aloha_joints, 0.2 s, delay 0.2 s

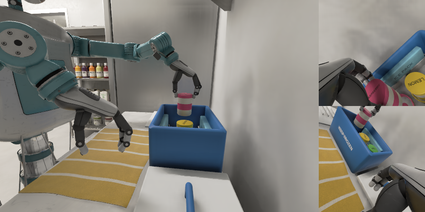R joints 55 51 -56 113 54 -66 24, 493 -191 124, 0 0 -100, 86 50 0, 61, tips 15 9 124, 21 85 126, 4 86 125. L joints 88 25 -82 75 52 -73 59, 644 147 190, 0 1 -100, -99 -11 0, 52, tips 15 -12 124, 21 -79 125, 4 -79 125. Torso joints 354. Base. Camera 687 -451 292, -24 94 -24, 97 24 0
[1.544, 0.439, -1.432, 1.310, 0.901, -1.275, 1.032, 0.54, 0.015, -0.012, 0.124, 0.021, -0.079, 0.125, 0.004, -0.079, 0.125, 0.962, 0.894, -0.975, 1.976, 0.938, -1.144, 0.425, 0.64, 0.015, 0.009, 0.124, 0.021, 0.085, 0.126, 0.004, 0.086, 0.125, 0.354, 0.000, 0.000, 0.000]

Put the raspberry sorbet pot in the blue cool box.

[1.496, 0.440, -1.470, 1.299, 0.860, -1.206, 1.066, 0.39, 0.016, -0.033, 0.121, 0.020, -0.065, 0.123, 0.005, -0.071, 0.123, 0.960, 0.894, -0.975, 1.974, 0.936, -1.141, 0.425, 0.64, 0.015, 0.009, 0.124, 0.021, 0.084, 0.126, 0.004, 0.086, 0.125, 0.355, 0.000, 0.000, 0.000]
